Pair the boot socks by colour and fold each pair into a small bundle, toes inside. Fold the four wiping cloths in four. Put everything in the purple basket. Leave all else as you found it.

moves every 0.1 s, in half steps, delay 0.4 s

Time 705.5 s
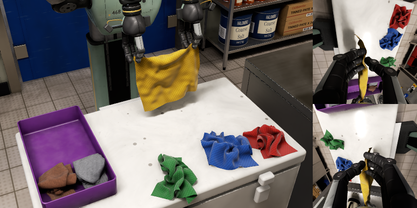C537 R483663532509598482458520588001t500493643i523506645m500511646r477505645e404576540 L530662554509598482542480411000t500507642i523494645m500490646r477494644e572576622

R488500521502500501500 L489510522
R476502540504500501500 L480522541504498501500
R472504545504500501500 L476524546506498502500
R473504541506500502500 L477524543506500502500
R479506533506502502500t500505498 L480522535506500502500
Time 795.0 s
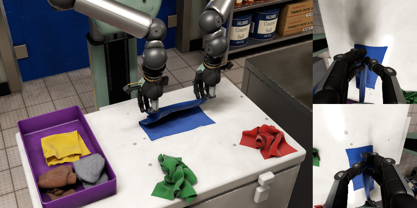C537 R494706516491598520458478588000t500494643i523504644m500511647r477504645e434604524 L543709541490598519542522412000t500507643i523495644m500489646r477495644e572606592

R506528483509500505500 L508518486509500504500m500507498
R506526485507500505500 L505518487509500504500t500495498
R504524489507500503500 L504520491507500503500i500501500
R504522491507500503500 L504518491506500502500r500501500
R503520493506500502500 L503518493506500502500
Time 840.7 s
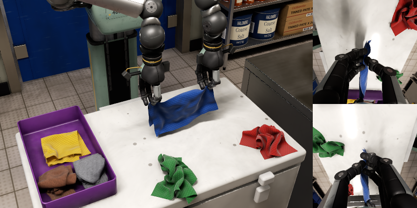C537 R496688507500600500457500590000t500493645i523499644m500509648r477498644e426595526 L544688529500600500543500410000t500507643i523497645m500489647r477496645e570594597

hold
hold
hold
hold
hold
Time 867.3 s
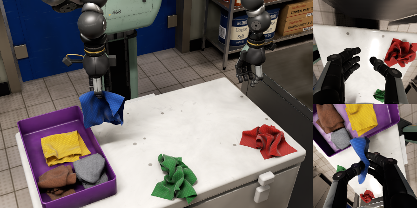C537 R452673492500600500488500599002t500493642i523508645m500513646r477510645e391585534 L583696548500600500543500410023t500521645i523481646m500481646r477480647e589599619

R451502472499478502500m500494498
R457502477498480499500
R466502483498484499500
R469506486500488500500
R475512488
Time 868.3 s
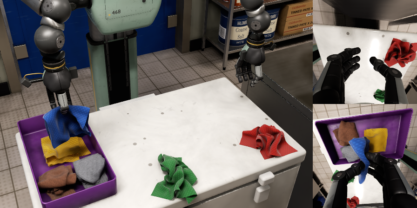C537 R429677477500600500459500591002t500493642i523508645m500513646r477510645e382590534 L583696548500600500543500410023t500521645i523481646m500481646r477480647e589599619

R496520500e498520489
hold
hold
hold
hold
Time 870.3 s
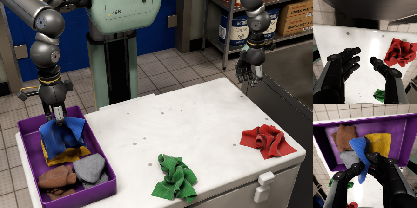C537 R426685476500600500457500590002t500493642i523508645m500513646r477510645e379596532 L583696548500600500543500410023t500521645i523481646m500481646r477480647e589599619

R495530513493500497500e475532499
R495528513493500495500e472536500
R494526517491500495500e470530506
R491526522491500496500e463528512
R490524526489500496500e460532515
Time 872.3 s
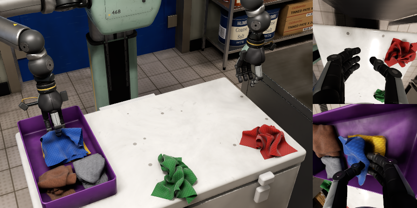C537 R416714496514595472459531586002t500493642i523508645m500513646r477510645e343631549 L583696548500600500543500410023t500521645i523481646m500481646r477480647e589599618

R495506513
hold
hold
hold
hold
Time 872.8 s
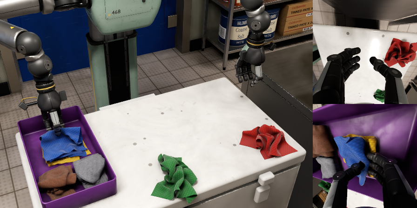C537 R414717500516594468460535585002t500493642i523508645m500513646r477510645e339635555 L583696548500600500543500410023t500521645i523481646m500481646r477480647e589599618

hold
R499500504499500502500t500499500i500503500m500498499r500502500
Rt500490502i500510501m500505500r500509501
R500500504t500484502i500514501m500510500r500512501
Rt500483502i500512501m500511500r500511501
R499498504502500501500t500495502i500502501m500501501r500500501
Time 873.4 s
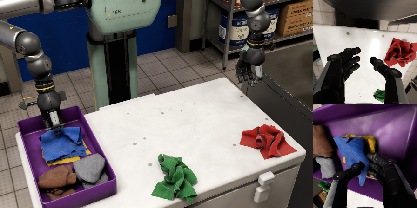C537 R414717500516594468460535585002t500493642i523508645m500513646r477510645e338636555 L583696548500600500543500410023t500521645i523481646m500481646r477480647e589599618

R498498506t500497501i500501501m500500501r500500501
R500498504503500503500t500496500i500503500m500502500r500503500
R500498506503500503500t500494500i500506500m500505500r500506500
R498496506504500501500
R497496507504500501500m500503500
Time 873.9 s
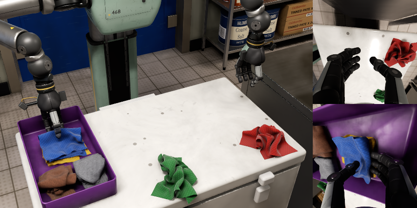C537 R414718501515594469460534585024t500479645i523520647m500520647r477519647e338636555 L583696548500600500543500410023t500521645i523481646m500481646r477480647e589599618

R497496507506500502500
R496496509507500503500
R496494509509500505500
R496490511510500506500
R495484513513500505500
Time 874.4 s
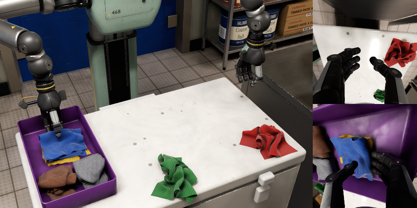C537 R413718502513595473459530586034t500473645i523525647m500525647r477525647e340634553 L583696548500600500543500410023t500521645i523481646m500481646r477480647e589599618

R496480511512500507500
R500476506512500507500
R502468501510500506500
R503460499509500504500
R503454499509500504500
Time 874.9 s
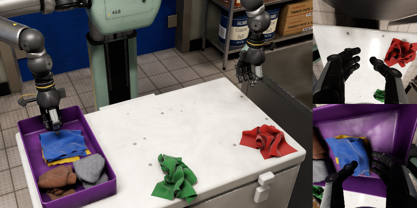C537 R412715505508598482458520588034t500473645i523525647m500525647r477525647e342632551 L583696548500600500543500410023t500521645i523481646m500481646r477480647e589599618

R501450498509500505500e524456482
R501444492509500505500e528436483
R499438487509502505500e528432487
R498432482509500504500e533426491
R496436481509500504500e534428494
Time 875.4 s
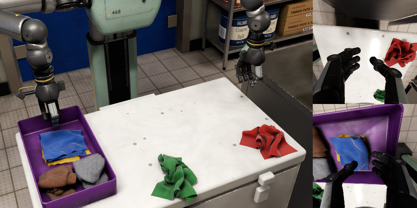C537 R412704505503600492457508590034t500473645i523525647m500525647r477525647e347624545 L583696548500600500543500410023t500521645i523481646m500481646r477480647e589599618

R496456488e527450496
R498484499e512484496
hold
hold
hold
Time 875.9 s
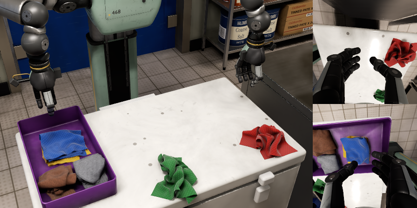C537 R412689500500600500457500590034t500473645i523525647m500525647r477525647e354607544 L583696548500600500543500410023t500521645i523481646m500481646r477480647e589599618

hold
R501500503
R501500503
R501500503
hold
hold
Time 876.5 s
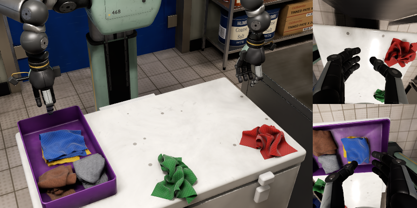C537 R411689500500600500457500590034t500473645i523525647m500525647r477525647e354608544 L583696548500600500543500410023t500521645i523481646m500481646r477480647e589599618

hold
L493504469498490499500
L484508436498478499500
L480512424498472499500
L481512428496474499500
L483512433496474500500
L485514439496474500500
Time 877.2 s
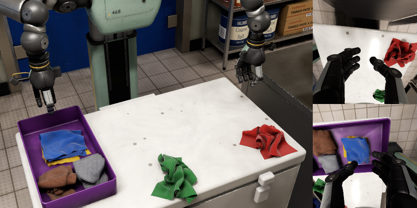C537 R412689500500600499457501590034t500473645i523525647m500525647r477525647e354608544 L583696546500600500545500411023t500521645i523481646m500480646r477480647e588599616

L487516444496474499500
L490518449496474499500
L492518454494474498500
L495518457494474498500
L497520463496476500500
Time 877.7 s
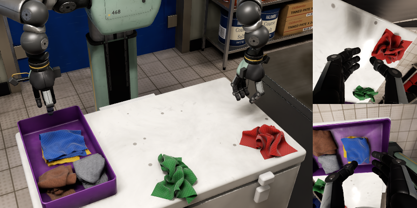C537 R412689500500600499457501590034t500473645i523525647m500525647r477525647e354608544 L578700524501600498568498427023t500521645i523481646m500480646r477480647e577607596

L498522467497480501500
L499524470498484499500
L500528472498488499500
L501530475498490499500
L500532477500490500500
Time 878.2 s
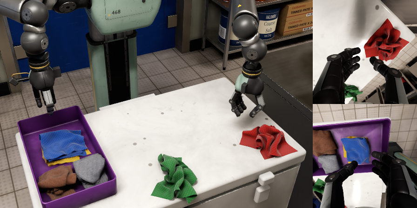C537 R412689500500600499457500590034t500473645i523525647m500525647r477525647e354608544 L576705512502600496582496443023t500521645i523481646m500480646r477480647e571613588

L501532481499488502500
L501528487497488501500
L501524496498492499500
L502522501
L501520503500498500500
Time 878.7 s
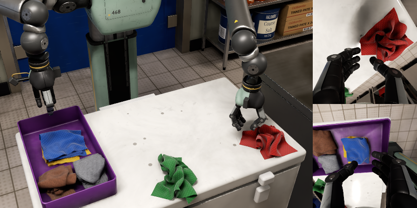C537 R412689500500600499457501590034t500473645i523525647m500525647r477525647e354608544 L576713504502600496589496454023t500521645i523481646m500480646r477480647e563622580

L499518504
L501516503
L500516504
L500514504
L500510504
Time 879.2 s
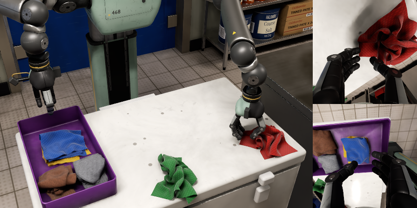C537 R412689500500600499457501590034t500473645i523525647m500525647r477525647e354608544 L576720502502600496591496460023t500521645i523481646m500480646r477480647e559628577

L500504504
hold
hold
hold
hold
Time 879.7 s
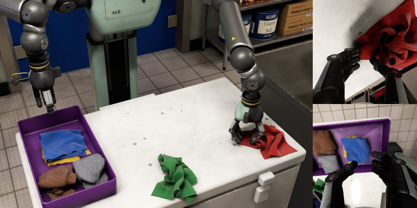C537 R412689500500600500457500590034t500473645i523525647m500525647r477525647e354608544 L576725502502600496591496460023t500521645i523481646m500480646r477480647e558631576

L502498507
hold
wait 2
L505500504499500502500
L507502503499500504500
L509502504499500504500
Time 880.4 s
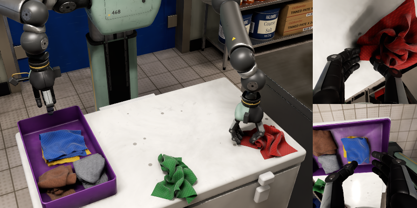C537 R412689500500600500457500590034t500473645i523525647m500525647r477525647e354608544 L576725502502600496591496460023t500521645i523481646m500480646r477480647e559631576

L509502504499500504500
hold
hold
hold
hold
L500500504
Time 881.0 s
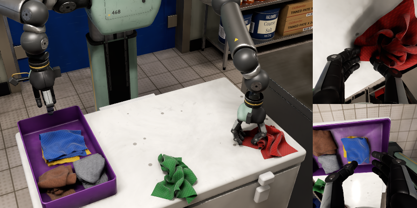C537 R412689500500600500457500590034t500473645i523525647m500525647r477525647e354608544 L578726501500600495592498460023t500521645i523481646m500480646r477480647e559633576

L500504504
L500506506
L500504506
L500504504
Lt500499500
L498504506t500495498i500501500m500502499r500502499
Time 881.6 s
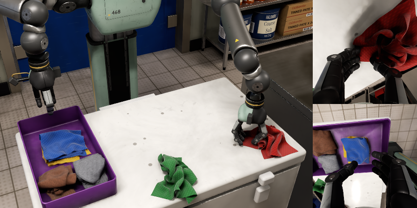C537 R412689500500600500457500590034t500473645i523525647m500525647r477525647e354608544 L578726501499600495592498460023t500521645i523481646m500480646r477480647e559633576

Lt500491497i500503500m500504499r500505499
L498502506t500489496i500504500m500505499r500506499
L498502506i500503500
L498502506t500494498i500503500m500504499r500504499
L498502506t500496499i500502500
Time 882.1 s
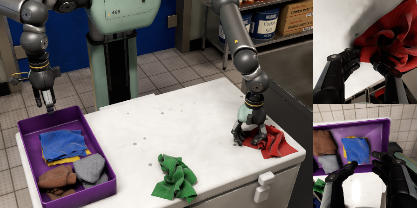C537 R411689500500600499457501590034t500473645i523525647m500525647r477525647e354608544 L578727502499600495592498460020t500519644i523483645m500482646r477481646e559633576

L498502506i500502500r500502499
L498502506t500499501i500500501m500501501r500501500
L498502506t500505504i500498502m500499502r500499502
L497502507t500503504i500500503m500501502r500501502
L497502507t500501502i500500502m500502501r500502501
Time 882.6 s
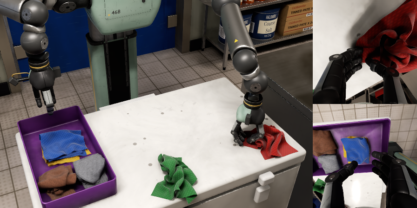C537 R412689500500600500457500590034t500473645i523525647m500525647r477525647e354608544 L577727502499600495592498460005t500509641i523487645m500487645r477487645e559633577

Lt500498501i500501502m500503501r500504500
L498504506t500496500i500502501m500504500r500505500
Li500502501r500505500
Lt500496500i500503501m500504500r500505500
Lt500496500i500503501m500504500r500505500
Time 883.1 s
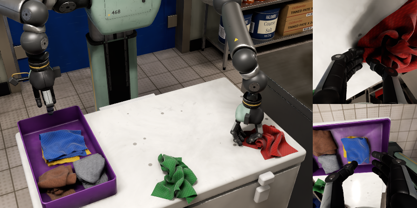C537 R412689500500600499457501590034t500473645i523525647m500525647r477525647e354608544 L576727502500600495592498460004t500511644i523491645m500489646r477488647e560632577

Lt500496500i500503501r500505500
Lt500495500i500503501m500505500r500505500
Lt500495500i500503501m500505500
Li500503501m500506500
Lt500496498i500501499m500503498r500502499
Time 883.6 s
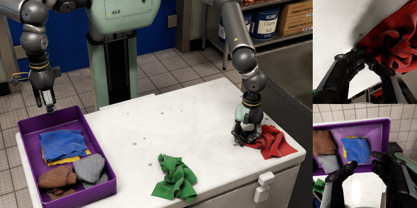C537 R411689500500600499457501590034t500473645i523525647m500525647r477525647e354608544 L576726502500600495592498460000t500507645i523496646m500493647r477495647e560632577

L500498504t500491495i500503498m500507497r500504498
L500496506t500486493i500505497m500509496r500506497
L498490506
L498484506m500511496
L498480506
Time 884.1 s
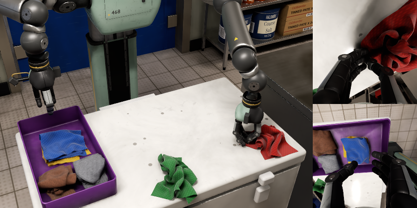C537 R412689500500600499457500590034t500473645i523525647m500525647r477525647e354608544 L576726502500600495592498460000t500506646i523500646m500493648r477500646e561632577

L500480506
L500486504
L500494504t500503500i500492503m500505498r500491503
hold
Lm500504498
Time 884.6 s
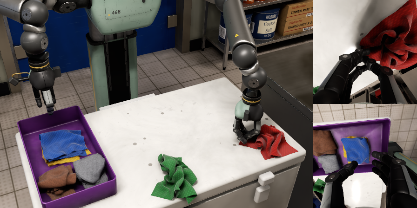C537 R412689500500600499457500590034t500473645i523525647m500525647r477525647e354608544 L576723503499600495592498460000t500503645i523504644m500491649r477505644e562630578

Lm500504498
Lt500497499i500499500m500504498r500499500
Lt500496499i500501500m500505499
Li500501499m500504498
hold
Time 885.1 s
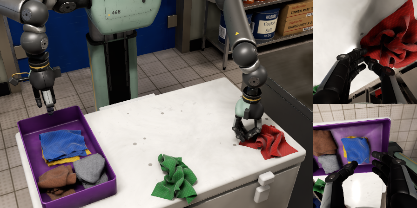C537 R412689500500600500457500590034t500473645i523525647m500525647r477525647e354608544 L576722503499600495592498460000t500507645i523497647m500493648r477497647e562629578

Lt500498499m500504498
hold
hold
hold
hold
hold
hold
hold
hold
hold
hold
hold
hold
hold
hold
hold
Lm500504499
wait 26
Lm500503499
hold
hold
hold
hold
hold
hold
hold
hold
hold
hold
hold
hold
hold
hold
hold
hold
hold
hold
hold
hold
hold
L504498501502500501500t500499499i500499501
L508498501t500504499i500494501m500498499r500495500
L509500499504500501500t500512500i500487501m500491499r500487501
L506500500504500501500t500515500i500484500m500489499r500484500
L506498500504500501500m500489499
L506498500504500501500
L504500501504500501500t500503500m500497500
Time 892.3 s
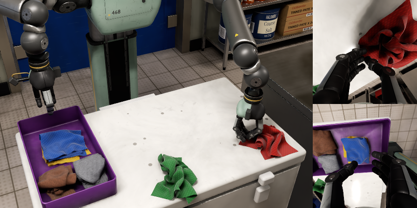C537 R412689500500600500457500590034t500473645i523525647m500525647r477525647e354608544 L577722502499600496592499460000t500508645i523495646m500492648r477495646e560630577

L501498503
L500498504502500501500
L500500506501500503500
L497500507
hold
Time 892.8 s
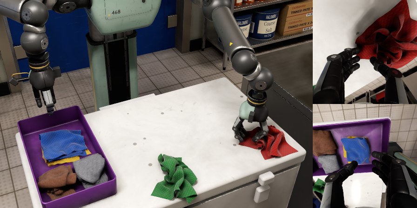C537 R412689500500600500457500590034t500473645i523525647m500525647r477525647e354608544 L578722501498600500591502460024t500522645i523480646m500480647r477480646e551636572

hold
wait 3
L499498508
hold
hold
hold
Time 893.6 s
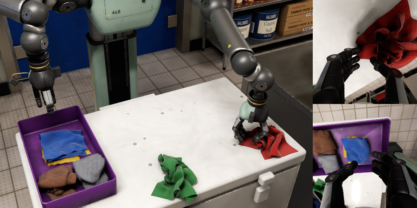C537 R412689500500600500457500590034t500473645i523525647m500525647r477525647e354608544 L578722501496600501591504460024t500522645i523480646m500480647r477480646e549637572

L497500507
L497504507
L500504506
L500504506
L500504506
L500506506
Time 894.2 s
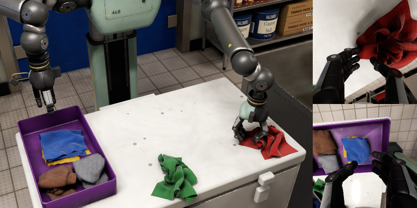C537 R412689500500600500457500590034t500473645i523525647m500525647r477525647e354608544 L578722501497600501591503460024t500522645i523480646m500480647r477480646e550636572

L500504506
L498504506
L498504506t500498500m500501500
L497504507t500495499i500502500m500502500r500501500
L497502507t500498500i500501500
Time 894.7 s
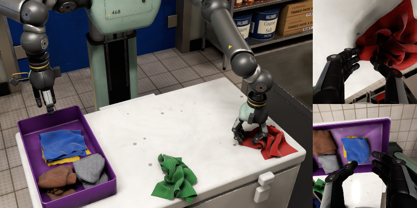C537 R412689500500600500457500590034t500473645i523525647m500525647r477525647e354608544 L578724501496600501591504460024t500522645i523480646m500480647r477480646e550638572

L497502507t500497500i500504500m500503500r500504500
L495500509t500497499i500501500m500502499r500501500
Lt500499500m500501500
L497496507t500496500i500503500m500504500r500503500
L497498507t500496500i500505500m500504500r500504500
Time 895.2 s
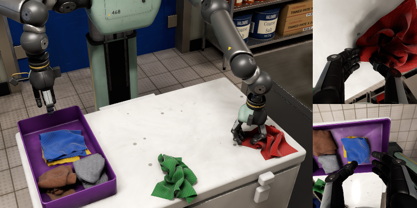C537 R412689500500600500457500590034t500473645i523525647m500525647r477525647e354608544 L577726501496600501591504460020t500519645i523481646m500482647r477481646e550638572

L497498507t500495500m500505500r500504500
L495498509t500496500i500505500m500505500r500505500
Lt500495500i500505500m500505500r500505500
L496498509t500495500i500505500m500505500
Lt500495500i500505500m500505500r500505500
